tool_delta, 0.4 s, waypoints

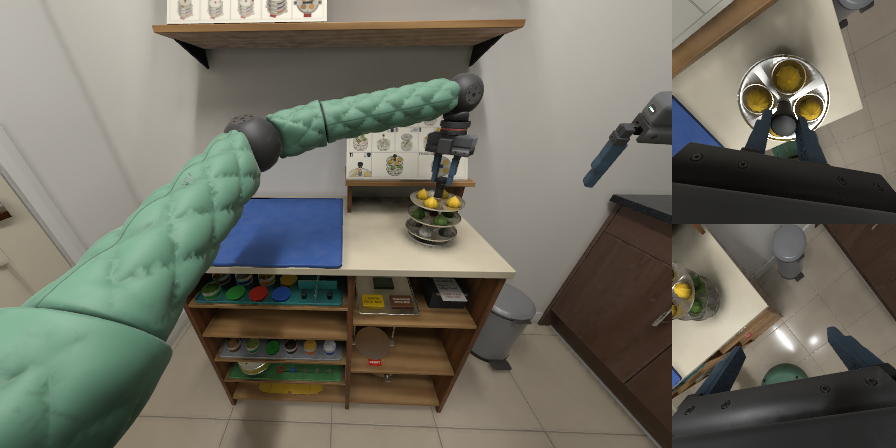R 466 116 322, 16 94 30, 88 0 -48, 110. L 300 205 617, 0 100 0, 72 0 -69, 32. Base. Camera 397, 0 49 87, 100 1 0

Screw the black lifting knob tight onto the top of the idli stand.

R500500499 L500500500500500500510 B500500500
